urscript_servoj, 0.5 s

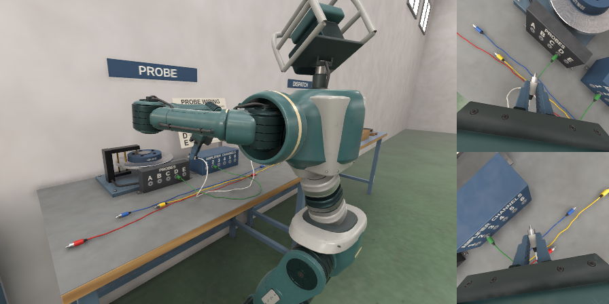R joints 96 46 -98 106 -111 85 -90, 521 -230 159, 35 -19 -92, -48 -88 0, 14. L joints 95 36 -92 114 -110 96 -73, 470 148 185, 36 20 -91, 50 -87 1, 14. Torso joints 432. Base. Camera -268 647 436, 70 -67 -26, -69 -73 1
servoj([1.6670, 0.7968, -1.7150, 1.8447, -1.9413, 1.4784, -1.5652]) # right
rq_move(223) # right
servoj([1.6498, 0.6307, -1.6044, 1.9885, -1.9189, 1.6758, -1.2809]) # left
rq_move(224) # left
set_torso([0.432])
set_base([0.000, 0.000, 0.0000])

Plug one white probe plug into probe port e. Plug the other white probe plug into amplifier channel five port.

servoj([1.5759, 0.7984, -1.7434, 1.7444, -1.9898, 1.2361, -1.9192]) # right
rq_move(255) # right
servoj([1.5652, 0.4957, -1.6532, 1.7735, -2.0232, 1.4273, -1.6598]) # left
rq_move(255) # left
set_base([0.000, 0.000, -0.0002])
